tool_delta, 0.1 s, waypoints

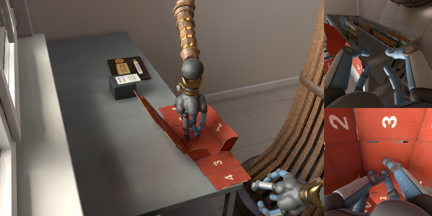R 115 854 1109, 0 100 -1, 92 -1 -38, 0, tips 0 26 161, 29 5 188, -1 32 189, -31 4 189. L 365 910 819, -43 65 63, 83 55 0, 63, tips 0 42 178, 40 0 178, 0 -40 178, -40 0 178. Base. Camera 1675, 0 56 83, 100 0 0

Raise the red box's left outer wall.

R502499511500500501500t500502498i516494504m500501500r493502502 L517503542500500500502t500501500i502500500m500498500r498500500 B500500500
